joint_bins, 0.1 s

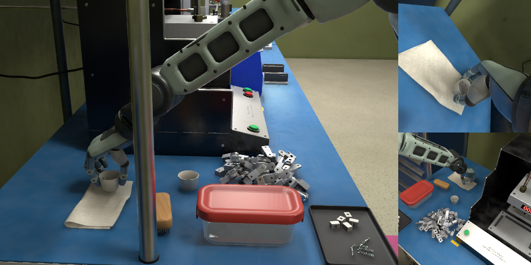R joints -24 25 -31 105 18 16 -19, 939 -94 31, 0 -17 -98, 100 -1 0, 30, tips 13 15 104, 18 58 106, 3 58 106, -10 51 102, -23 53 92. Camera 721 670 434, 5 -93 -37, -100 -6 0

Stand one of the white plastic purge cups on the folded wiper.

128 128 128 128 128 128 128 48 128 128 128 128 128 128 128 128 128 128 128 128 128 128 128
